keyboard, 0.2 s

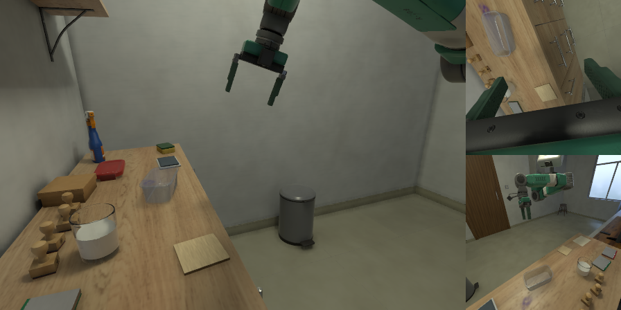R 45 42 677, -34 94 4, 93 34 13, 110. Base. Camera 334, -1 29 96, 100 3 0

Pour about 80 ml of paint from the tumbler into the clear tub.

> a27 f16 s31 i3 q7 j2
